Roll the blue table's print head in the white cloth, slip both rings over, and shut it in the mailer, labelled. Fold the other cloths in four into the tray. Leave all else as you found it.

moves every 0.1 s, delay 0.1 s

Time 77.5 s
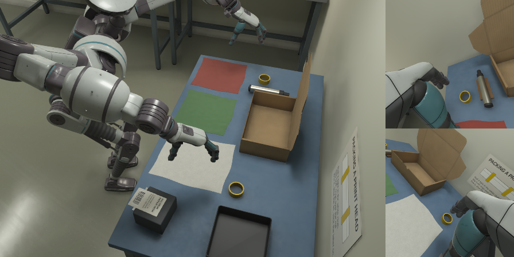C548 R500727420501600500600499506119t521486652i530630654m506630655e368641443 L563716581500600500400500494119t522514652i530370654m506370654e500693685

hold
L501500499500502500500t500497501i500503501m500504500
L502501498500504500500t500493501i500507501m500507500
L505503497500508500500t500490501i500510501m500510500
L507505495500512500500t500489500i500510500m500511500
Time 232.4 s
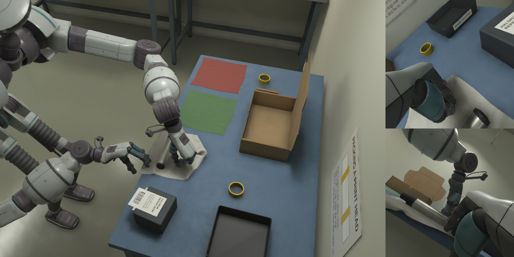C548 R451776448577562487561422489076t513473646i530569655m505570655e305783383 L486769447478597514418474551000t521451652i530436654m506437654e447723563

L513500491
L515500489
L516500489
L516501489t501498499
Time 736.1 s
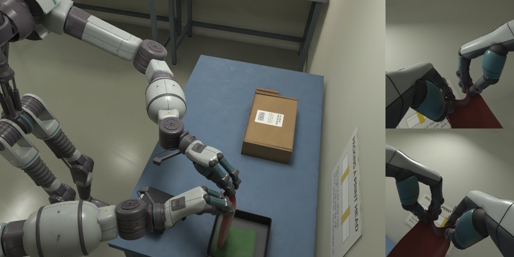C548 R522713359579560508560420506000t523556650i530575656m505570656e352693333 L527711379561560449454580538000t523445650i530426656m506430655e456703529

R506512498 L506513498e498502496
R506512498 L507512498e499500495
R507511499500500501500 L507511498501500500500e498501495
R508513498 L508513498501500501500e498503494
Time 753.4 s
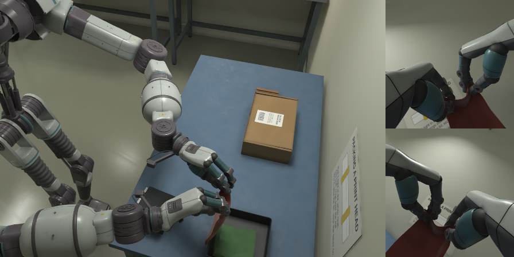C548 R520713359579560513560420510000t523557650i530575656m505570656e350698335 L525711379564560452452580536000t523445650i530426656m506430655e456702528

R514505496e512515511 L513505496500500501500
R514505496e513514511 L513505496
R513507496500500501500e513513511 L513507496
R513505496e513511511 L513504496
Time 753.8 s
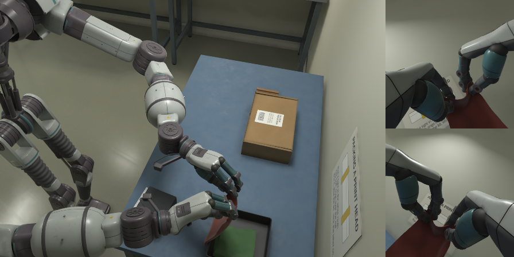C548 R525715358578561513560420510000t523557650i530575656m505570656e355704339 L530714378563561452451579536000t523445650i530426656m506430655e456702525

R513504496500501501500e513511512 L512504496501500500500
R512507496e513510511 L512507497
R512507497 L512507497501501501500
R512507495 L513508497
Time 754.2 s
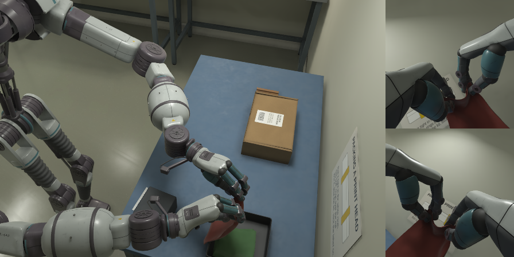C548 R530718356578561512561421509000t523557650i530575656m505570656e360709344 L535716376563562453451579537000t523445650i530426656m506430655e456701522

R513507496499501501500 L512507496
R512507496 L512508496
R512506496 L512508497
R511509497 L511508497500501500500e500497492
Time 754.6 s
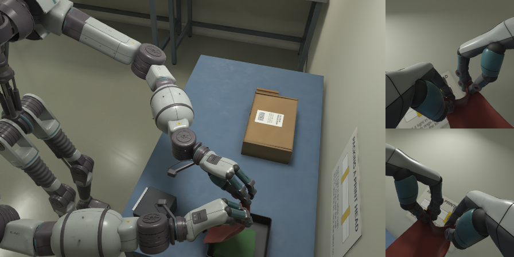C548 R535721355577562511562422509000t523557650i530575656m505570656e365711348 L540719375562562453451578538000t523445650i530426656m506430655e455701519

R512508497500501500500 L511508496500501501500e501496492
R511508496500501501500 L512506497
R511509497 L510510496501500501500
R510509497 L510511497
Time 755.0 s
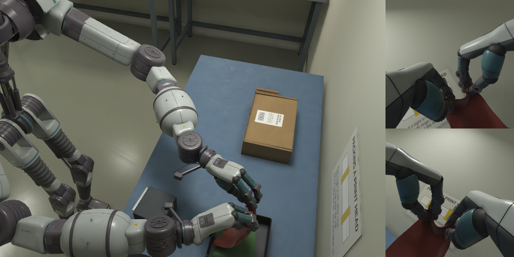C548 R539724353577563511562422509000t523557650i530575656m505570656e370714352 L545723373561563452450578538000t523445650i530426656m506430655e455701516

R510510497500501501500 L510509496501500501500
R510510496 L510511498
R510510497499500501500 L509510498
R509511498499500501500 L508511498501500501500
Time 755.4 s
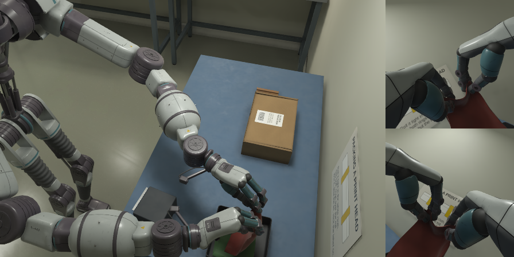C548 R543728352576564511563423509000t523557650i530575656m505570656e375716357 L549726372561564453449577539000t523445650i530426656m506430655e453701511

R508510498500500502500 L508511497
R507508497 L508507497
R506507498 L506507498500500501500
R504506500 L504505499
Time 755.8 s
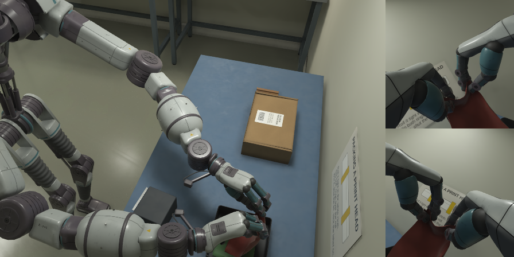C548 R546732351575565511565424509000t523557650i530575656m505570656e379716360 L551730371560565453449576540000t523445650i530426656m506430655e452701508

R503502499 L503502500
L501501500
L500501499501500500500
hold
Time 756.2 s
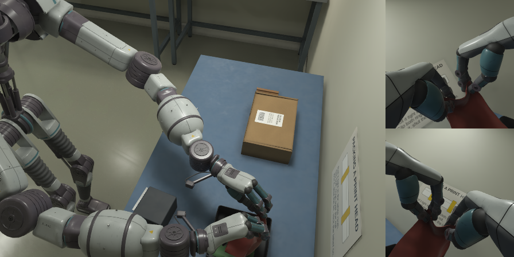C548 R547733351575565511565424509000t523557650i530575656m505570656e380716361 L552731371559566453448576540000t523445650i530426656m506430655e452701507

hold
L500501501
hold
hold
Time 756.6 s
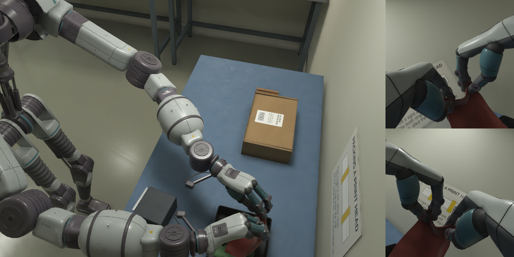C548 R547733351575565511565424509000t523557650i530575656m505570656e379716361 L552731371559566454448575540000t523445650i530426656m506430655e452701507

L500500501
hold
hold
hold
hold
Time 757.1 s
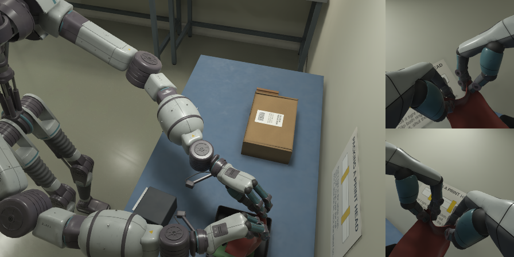C548 R547733351575565511565424509000t523557650i530575656m505570656e379716361 L552731371559566454448575540000t523445650i530426656m506430655e452701507

hold
R501501500500500501500 L500501500
R501502500 L501503500
R502504499 L502505499
R502507500499501501500 L503507499501501501500
R503509500499501502500 L503508499
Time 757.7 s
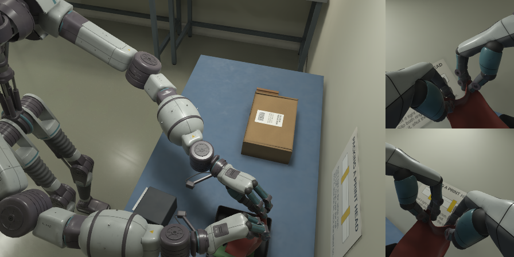C548 R547734351574566511565425509000t523557650i530575656m505570656e380716362 L553733371559566454448575541000t523445650i530426656m506430655e451702506

R503509499499501502500 L505509500501501501500e500495495
R503512499500501502500 L504512499501502502500e499496493
R504513499500502502500 L505512499501502502500
R504512499500502502500 L505512498501502502500
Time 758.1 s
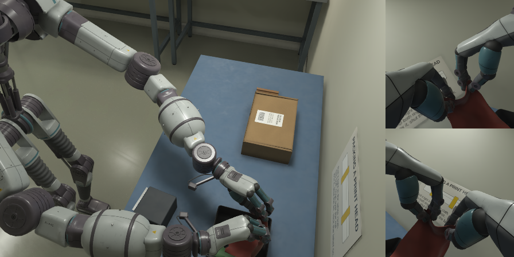C548 R548738351573568509567427508000t523557650i530575656m505570656e382715363 L554737371557568453448574543000t523445650i530426656m506430655e451701503

R504512499500502502500 L505512498502501502500
R504512498500502502500 L506511498502501502500
R504511499499502502500 L505511498502502502500
R503512500499502503500 L504513499501502502500
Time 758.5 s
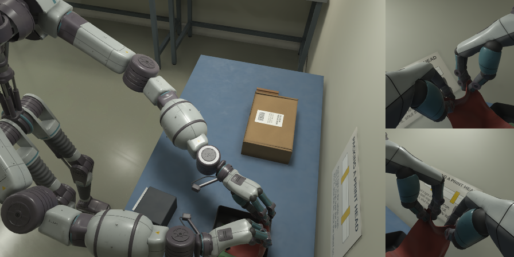C548 R550743350571570507570428506000t523557650i530575656m505570656e384715364 L556741370554570454446571546000t523445650i530426656m506430655e449700498

R502512500499502503500 L503513500502502502500e499497493
R501511500500503503500 L501512500502502502500e500495494
R499512501500503503500 L501509500502502502500e501495495
R497510502500502503500 L498511501502502502500e500497497
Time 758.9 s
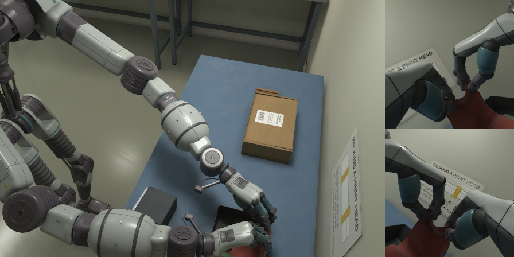C548 R551748350568573504573431505000t523557650i530575656m505570656e384713363 L557747370551573454446569549000t523445650i530426656m506430655e449699496

R494511503500502503500 L496511501502502502500
R493509502500502503500 L495509503502502502500
R492508503500501503500 L493507502502502502500
R491508504 L492507503502501502500
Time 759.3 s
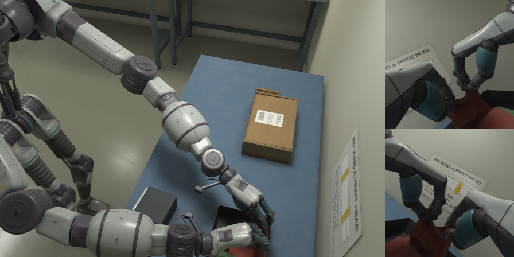C548 R548752351566575502575434502000t523557650i530575656m505570656e382709358 L556750370548575454446566552000t523445650i530426656m506430655e450698497

R490507505500500502500 L490507503501501502500
R489506505500501502500 L491506504501501501500
R488505504500501502500 L489506504501502501500
R487506504 L489505503501501501500
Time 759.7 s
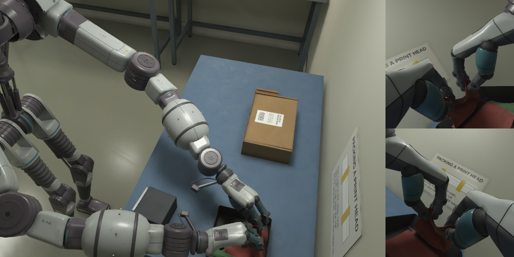C548 R545754353564577501577436502000t523557650i530575656m505570656e381697349 L552753372546577455445564554000t523445650i530426656m506430655e452698502

R486509504501500502500 L490507505501501502500
R488507504500501502500 L490506504
R490503503500501502500 L491503504501501501500
R491503503 L492504504501501501500
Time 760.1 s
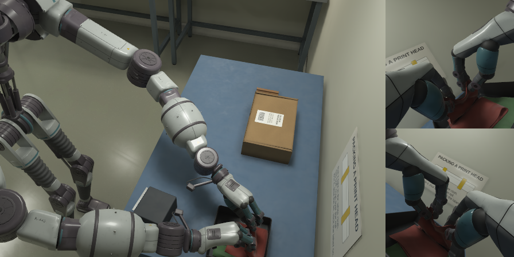C548 R540757354563578500578437501000t523557650i530575656m505570656e380689344 L547755373544578455445563555000t523445650i530426656m506430655e453698507

R492506504 L493504503
R495503502500500501500 L494503501
R497501501 L497501501
L499500501
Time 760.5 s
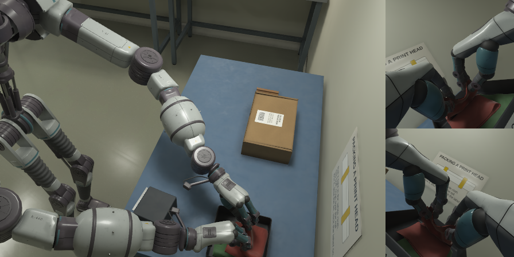C548 R537758355562579500579438500000t523557650i530575656m505570656e379687343 L545757374543579456445562556000t523445650i530426656m506430655e454698509

hold
hold
hold
hold
hold
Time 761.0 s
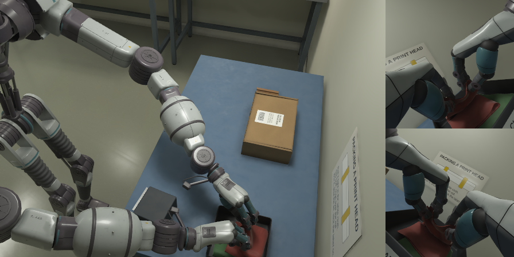C548 R537758355561579500579439501000t523557650i530575656m505570656e379687343 L545757375543579456445562556000t523445650i530426656m506430655e454698509

hold
L500500499
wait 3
R499500500 L499500500
R498501500 L498501501
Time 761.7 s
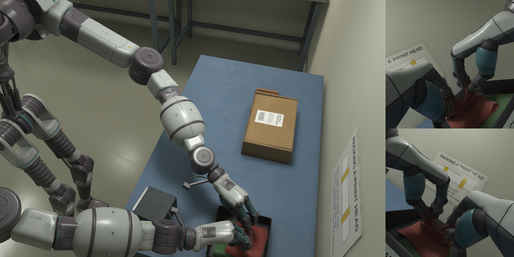C548 R537758355561579500579439501000t523557650i530575656m505570656e379687343 L545757374543579456445562556000t523445650i530426656m506430655e454698509

R496501501500501499500e498498498 L496501501
R495502502e497499498 L495502502500500499500
R495501502500500499500e496500498 L495501501
R495502502e496502498 L495502502499500499500
